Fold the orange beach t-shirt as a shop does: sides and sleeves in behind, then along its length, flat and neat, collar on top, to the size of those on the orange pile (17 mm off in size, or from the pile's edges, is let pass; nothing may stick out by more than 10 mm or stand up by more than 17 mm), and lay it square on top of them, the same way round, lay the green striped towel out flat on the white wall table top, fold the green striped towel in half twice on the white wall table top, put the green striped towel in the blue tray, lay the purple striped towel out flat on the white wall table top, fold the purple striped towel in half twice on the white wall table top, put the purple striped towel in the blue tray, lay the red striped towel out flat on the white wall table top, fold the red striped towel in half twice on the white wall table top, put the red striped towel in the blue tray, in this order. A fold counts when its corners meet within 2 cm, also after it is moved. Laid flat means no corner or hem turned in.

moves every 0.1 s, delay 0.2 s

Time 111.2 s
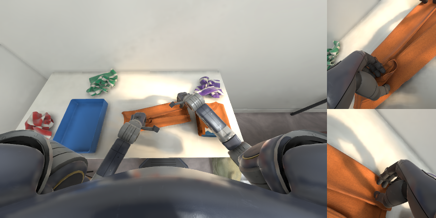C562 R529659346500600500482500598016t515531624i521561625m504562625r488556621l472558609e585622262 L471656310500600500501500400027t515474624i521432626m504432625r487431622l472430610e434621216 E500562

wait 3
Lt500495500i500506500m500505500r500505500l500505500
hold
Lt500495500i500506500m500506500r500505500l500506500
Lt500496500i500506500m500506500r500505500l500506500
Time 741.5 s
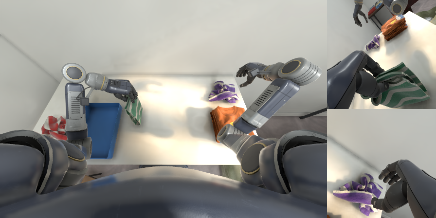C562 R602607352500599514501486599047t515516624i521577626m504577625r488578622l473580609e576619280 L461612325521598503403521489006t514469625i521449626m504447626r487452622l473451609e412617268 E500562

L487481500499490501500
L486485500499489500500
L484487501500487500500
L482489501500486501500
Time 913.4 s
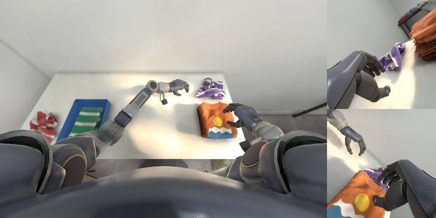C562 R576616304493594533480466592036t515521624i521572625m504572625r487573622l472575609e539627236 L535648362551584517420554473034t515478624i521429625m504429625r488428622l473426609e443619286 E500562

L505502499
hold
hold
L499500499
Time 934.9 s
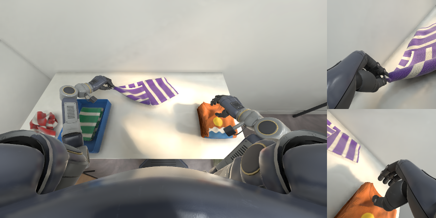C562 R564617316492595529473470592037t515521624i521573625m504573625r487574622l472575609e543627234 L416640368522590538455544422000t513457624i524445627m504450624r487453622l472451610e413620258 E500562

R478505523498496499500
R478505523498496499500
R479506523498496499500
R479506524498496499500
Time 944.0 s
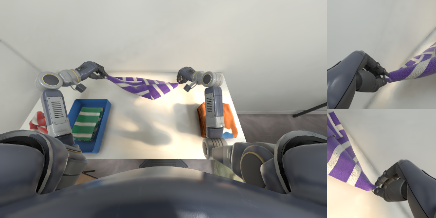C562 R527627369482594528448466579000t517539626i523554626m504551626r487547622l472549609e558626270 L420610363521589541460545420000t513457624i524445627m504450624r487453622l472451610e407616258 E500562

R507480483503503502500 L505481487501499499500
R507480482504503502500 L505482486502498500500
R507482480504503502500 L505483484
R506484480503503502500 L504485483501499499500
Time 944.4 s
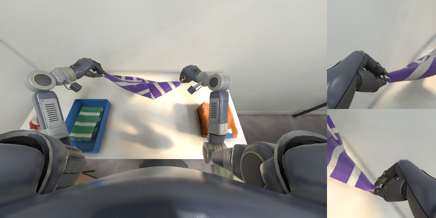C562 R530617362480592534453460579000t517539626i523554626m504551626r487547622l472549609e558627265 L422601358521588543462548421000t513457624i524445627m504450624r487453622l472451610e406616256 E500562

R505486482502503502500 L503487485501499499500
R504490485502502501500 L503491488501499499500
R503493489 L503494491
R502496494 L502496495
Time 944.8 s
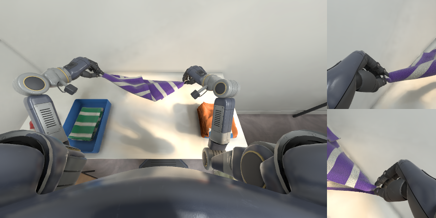C562 R532611355479589539457455579000t517539626i523554626m504551626r487547622l472549609e557629260 L423595352520587545464550421000t513457624i524445627m504450624r487453622l472451610e407617254 E500562

L501498498
hold
hold
hold
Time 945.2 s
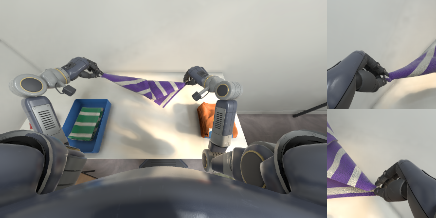C562 R532609353479589540458455579000t517539626i523554626m504551626r487547622l472549609e557629258 L423594350521587545465550421000t513457624i524445627m504450624r487453622l472451610e407617253 E500562

hold
hold
hold
hold
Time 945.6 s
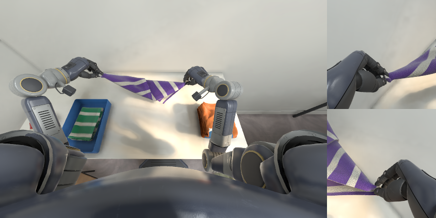C562 R532609353479589540458455579000t517539626i523554626m504551626r487547622l472549609e557629258 L423594350521587545465550421000t513457624i524445627m504450624r487453622l472451610e407617253 E500562

hold
hold
hold
hold
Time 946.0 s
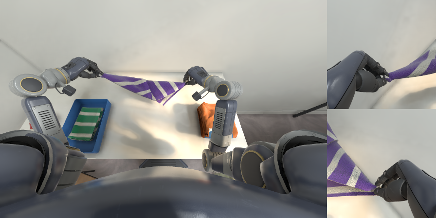C562 R532609353479589540458455579000t517539626i523554626m504551626r487547622l472549609e557629258 L423594350521587545464550421000t513457624i524445627m504450624r487453622l472451610e407617253 E500562

hold
hold
hold
hold
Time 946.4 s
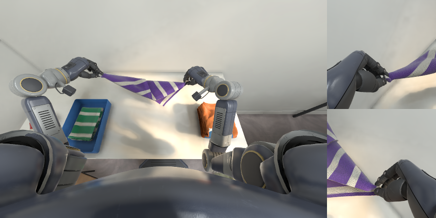C562 R532609353479589540458455579000t517539626i523554626m504551626r487547622l472549609e557629258 L423594350521587545465550421000t513457624i524445627m504450624r487453622l472451610e407617253 E500562

hold
hold
hold
hold
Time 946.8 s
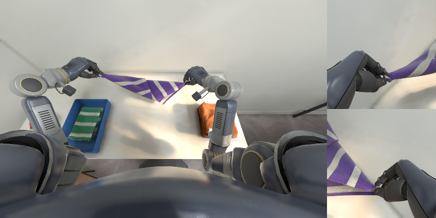C562 R532609353479589540458455579000t517539626i523554626m504551626r487547622l472549609e557629258 L423594350521587545465550421000t513457624i524445627m504450624r487453622l472451610e407617253 E500562

hold
hold
hold
hold
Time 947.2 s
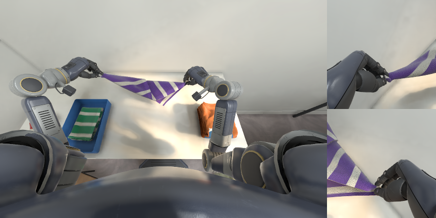C562 R532609353479589540458455579000t517539626i523554626m504551626r487547622l472549609e557629258 L423594350521587545465550421000t513457624i524445627m504450624r487453622l472451610e407617253 E500562

hold
hold
hold
R499494500501501501500 L499504501
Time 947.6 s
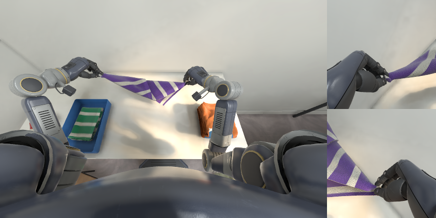C562 R532609353479589540458455579000t517539626i523554626m504551626r487547622l472549609e557629258 L423594350521587545465550421000t513457624i524445627m504450624r487453622l472451610e407617253 E500562

R497488502 L498509503
R494482504502500501500 L496515506500500501500
R492478505503500501500 L494519508499501501500
R489473506503501501500 L494522510
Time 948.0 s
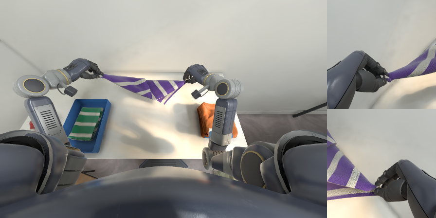C562 R531606354479589541459454579000t517539626i523554626m504551626r487547622l472549609e557629260 L423597351521587545464550421000t513457624i524445627m504450624r487453622l472451610e408618253 E500562

R487471507503501502500 L494524510499501501500e503501499
R486471507503500502500 L494525510499501501500
R486472507503500502500 L495524510499501501500
R484473506504500502500 L498524510
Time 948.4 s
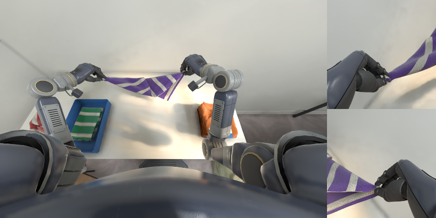C562 R526595357477586545461449577000t517539625i523554626m504551626r487547622l472549609e558626269 L420608356520588543462548421000t513457624i524445627m504450624r487453622l472451610e411619253 E500562

R484474506504501502500 L499523510500501500500
R482474506503500502500 L500522509500501500500
R480475506503500501500 L501522509500501501500
R479476507504500501500 L502522509
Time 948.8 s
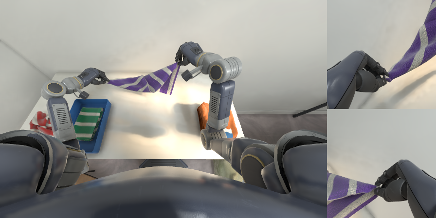C562 R519583361475583549462445574000t517539625i523554626m504551626r487547622l472549609e557622280 L418619361521588542461547421000t513457624i524445627m504450624r487453622l472451610e413620253 E500562

R478476507504500502500e495487521 L502522508499501501500
R477477506504500502500 L502521508
R477477505504500502500 L502520509500501500500
R476478505503500502500 L502520508500501500500
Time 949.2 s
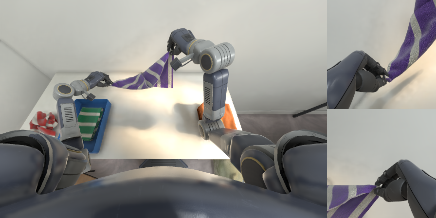C562 R509573364473580553464440572000t517539625i523554626m504551626r487547622l472549609e554617290 L419629365521589541459546421000t513457624i524445627m504450624r487453622l472451610e414621255 E500562

R476479505503500502500 L503520509e497498505
R476481504503500502500 L505520509500501500500
R477482503504500502500 L508520510
R478482503504500501500 L515519510499501501500
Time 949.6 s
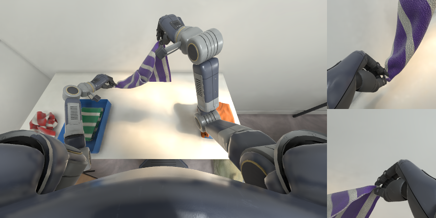C562 R498563367471577557465436569000t517539625i523554626m504551626r487547622l472549609e549610298 L420638369521589540458546421000t513457624i524445627m504450624r487453622l472451610e415621257 E500562

R479483502503500501500 L522518510499502501500
R480485501503500502500 L525517510
R482487501503500502500 L525515509500501501500
R487490501 L521511506500501501500
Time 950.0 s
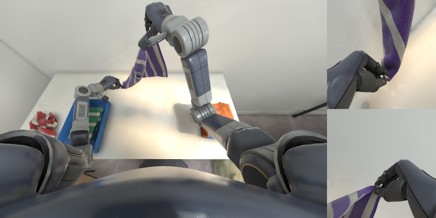C562 R487556369470574560466433566000t517539625i523554626m504551626r487547622l472549609e544605302 L427647374522590539456544422000t513457624i524445627m504450624r487453622l472451610e416620260 E500562

R491493500501500501500 L515507504
R496496499501500501500 L508503502
hold
hold
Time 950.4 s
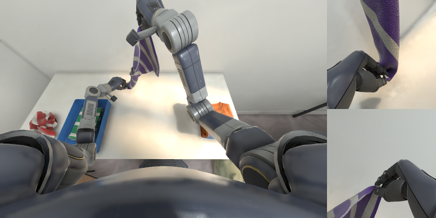C562 R481552370469572562468431564000t517539625i523554626m504551626r487547622l472549609e540602304 L435652377522590538455544422000t513457624i524445627m504450624r487453622l472451610e418621262 E500562

hold
hold
L501499499
hold
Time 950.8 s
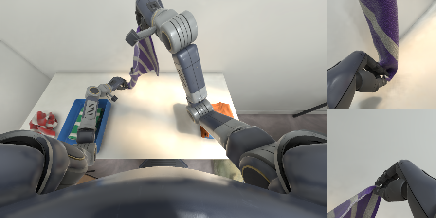C562 R481552370469572562468430564000t517539625i523554626m504551626r487547622l472549609e540602304 L435652377522590538455544422000t513457624i524445627m504450624r487453622l472451610e418621262 E500562

hold
hold
hold
hold
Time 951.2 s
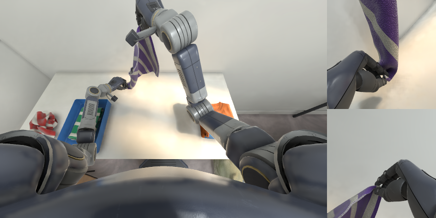C562 R481552370469572562468430564000t517539625i523554626m504551626r487547622l472549609e540602304 L435652377522590538455544422000t513457624i524445627m504450624r487453622l472451610e418621262 E500562

hold
hold
hold
hold
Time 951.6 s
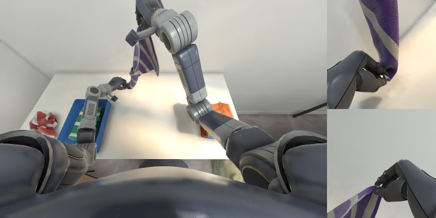C562 R481552370469572562468430564000t517539625i523554626m504551626r487547622l472549609e540602304 L435652377522590538455544422000t513457624i524445627m504450624r487453622l472451610e418621262 E500562

hold
hold
hold
hold
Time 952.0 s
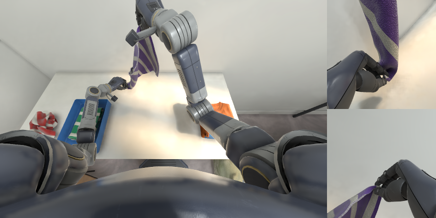C562 R481552370469572562468430564000t517539625i523554626m504551626r487547622l472549609e540602304 L435652377522590538455544422000t513457624i524445627m504450624r487453622l472451610e418621262 E500562

hold
hold
hold
hold
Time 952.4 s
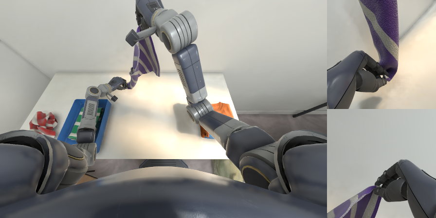C562 R481552370469572562468430564000t517539625i523554626m504551626r487547622l472549609e540602304 L435652377522590538455544422000t513457624i524445627m504450624r487453622l472451610e418621262 E500562

hold
hold
hold
hold
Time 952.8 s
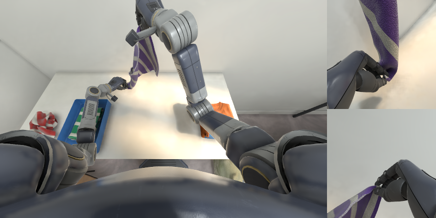C562 R481552370469572562468430564000t517539625i523554626m504551626r487547622l472549609e540602304 L435652377522590538455544422000t513457624i524445627m504450624r487453622l472451610e418621262 E500562

Lt504484494i496513495m500501500r500498500l500499500
Lt503497498i497503498m500493501r500492500l499493501
Lt503512500i498491499m500485502r500482501l499483501
Lt503519501i499488499m500488501r500480500l500482500
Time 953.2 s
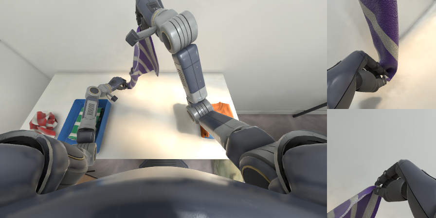C562 R481552370469572562468430564000t517539625i523554626m504551626r487547622l472549609e540602304 L435652377522590538455544422000t512457624i523445627m504449624r487452622l472450610e418621262 E500562

Lt503519501i499486499m500485501l501487499
Lt501510500i499490498m500489500
Lt500503499i499494498m501491499l501496499
Lt500499500
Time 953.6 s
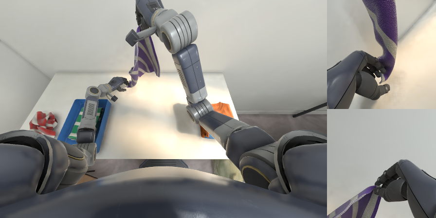C562 R481552370469572562468430564000t517539625i523554626m504551626r487547622l472549609e540602304 L435652377522590538455544422029t515476625i521431626m504432625r487431622l472431610e418621262 E500562

hold
Li500502500m500500501
L500499498i500503501m500501501
R501498498 L499498496i500504501m500502501
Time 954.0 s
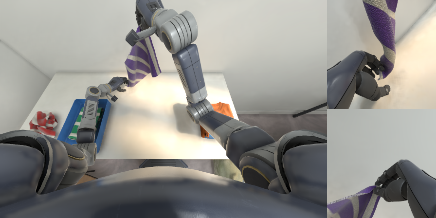C562 R481552370468572562468430564000t517539625i523554626m504551626r487547622l472549609e540602304 L435652377522590538455544422035t515476625i521426624m504426624r487430622l473428609e418621262 E500562

R501495498 L498497494
R501493499 L497497492i500503500m500502500
R501491499 L495497490501500499500i500503500
R502490498501500500500 L494496488502500498500
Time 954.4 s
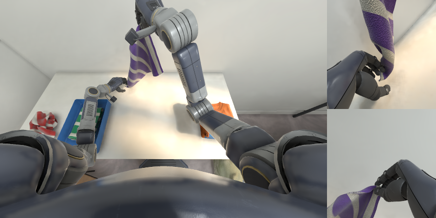C562 R481551370468572562468430564000t517539625i523554626m504551626r487547622l472549609e539601304 L434652376522590538455544422032t515476625i521429625m504429625r487430622l473428609e418622261 E500562

R502489498 L495495487503501498500i500502500
R502489498501500501500 L497495487503501499500
R501490499501500501500 L499495487503500499500
R501490499 L500495487502500499500i499502500
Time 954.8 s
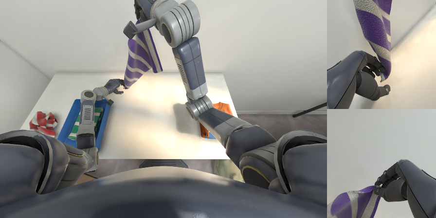C562 R481547370468571563468430563000t517539625i523554626m504551626r487547622l472549609e539599306 L431650371524588541456548424030t515476625i521431625m504430625r487430622l473428609e421623257 E500562

R502490499501500500500 L501495487502500499500
R502491498 L501495487502500498500m499500501
R502491498501500501500 L502496486503500498500e509503490
R501490499 L502495486503500499500
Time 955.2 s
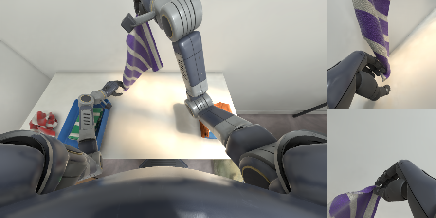C562 R481543370468570563468429563000t517539625i523554626m504551626r487547622l472549609e538596308 L431648366526586544457551426030t515476625i521431626m504431625r487430622l473428609e425626253 E500562

R501490499501500501500 L502495486502500499500
R501491498 L503496486502500498500i500500499m501500499
R502492498501500501500 L504496486502500498500
R502492499 L504496488502500499500i501500500
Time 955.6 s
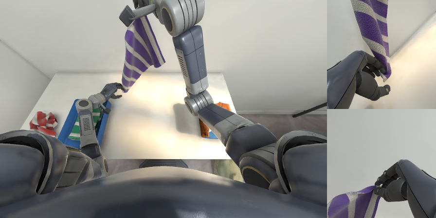C562 R481539370467569564469428562000t517539625i523554626m504551626r487547622l472549609e537594309 L432646360528583548458555428029t515476625i520432626m503431626r487430622l473428609e431627248 E500562

R502493499501500500500 L504496490502500499500
R501495498501500500500 L504497492
R501497498 L503498494501500500500
Li499500500
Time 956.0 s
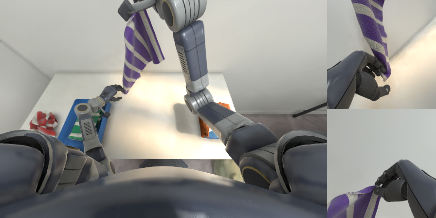C562 R481537370467569565469427561000t517539625i523554626m504551626r487547622l472549609e536592311 L433645356529581550460558429030t515476625i521431625m504431625r487430622l473428609e438629246 E500562

R501498499
hold
L501499499
hold
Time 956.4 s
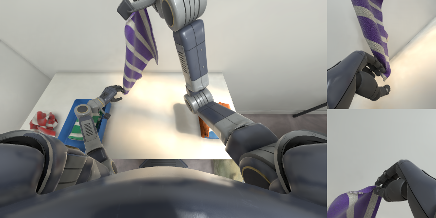C562 R481536370467568565469427561000t517539625i523554626m504551626r487547622l472549609e536591311 L433645355529581551460559430030t515476625i521431625m504431625r487430622l473428609e440629245 E500562

hold
hold
hold
hold
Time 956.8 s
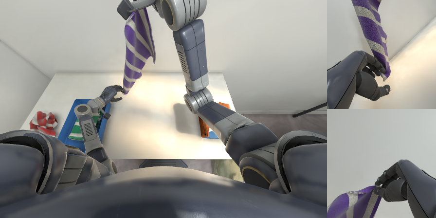C562 R481536370467568565469427561000t517539625i523554626m504551626r487547622l472549609e536591311 L433645355529581551460559430030t515476625i521431625m504431625r487430622l473428609e440629245 E500562

hold
Li501500500
hold
hold
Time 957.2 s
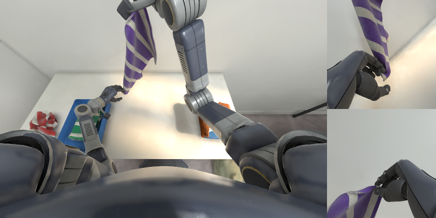C562 R481536370467568565469427561000t517539625i523554626m504551626r487547622l472549609e536591311 L433645355529581551460559430030t515476625i521431625m504431625r487430622l473428609e440629245 E500562

hold
hold
Li499500500
hold
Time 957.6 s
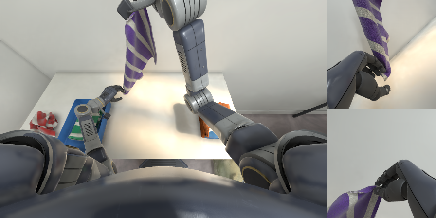C562 R481536370467568565469427561000t517539625i523554626m504551626r487547622l472549609e536591311 L433645355529581551460559430030t515476625i522431625m504431625r487430622l473428609e440629245 E500562

hold
hold
hold
hold
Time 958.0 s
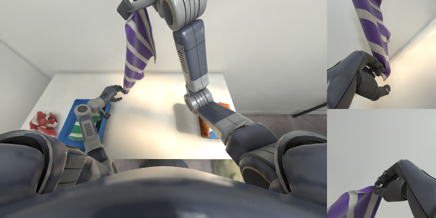C562 R481536370467568565469427561000t517539625i523554626m504551626r487547622l472549609e536591311 L433645355529581551460559430030t515476625i521430626m504431625r487430622l473428609e440629245 E500562

hold
Lm500501501
hold
Li500500499
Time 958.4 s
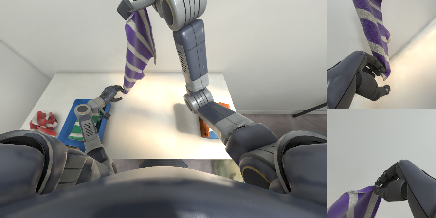C562 R481536370467568565469427561000t517539625i523554626m504551626r487547622l472549609e536591311 L433645355529581551460559430030t515476625i521430626m504431625r487430622l473428609e440629245 E500562

hold
Lm500500499
Li500501500
hold
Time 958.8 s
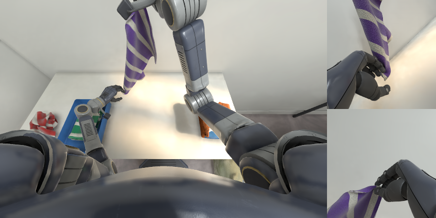C562 R481536370467568565469427561000t517539625i523554626m504551626r487547622l472549609e536591311 L433645355529581551460559430030t515476625i521430625m504431626r487430622l473428609e440629245 E500562

hold
hold
Lm500499500
Li499501501
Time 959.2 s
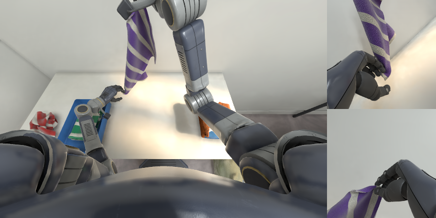C562 R481536370467568565469427561000t517539625i523554626m504551626r487547622l472549609e536591311 L433645355529581551460559430029t515476625i521431625m504431625r487430622l473428609e440629245 E500562

hold
hold
hold
hold
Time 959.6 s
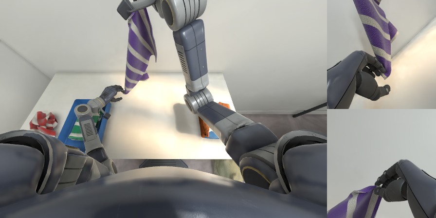C562 R481536370467568565469427561000t517539625i523554626m504551626r487547622l472549609e536591311 L433645355529581551460559430030t515476625i520431626m504431625r487430622l473428609e440629245 E500562

hold
Li500501499
hold
Li501500499
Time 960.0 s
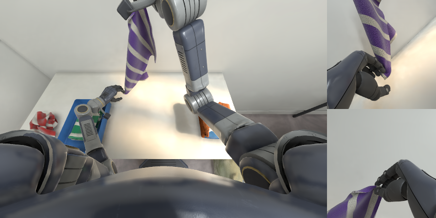C562 R481536370467568565469427561000t517539625i523554626m504551626r487547622l472549609e536591311 L433645355529581551460559430030t515476625i520431626m504431625r487430622l473428609e440629245 E500562

hold
hold
Lm500499500
hold
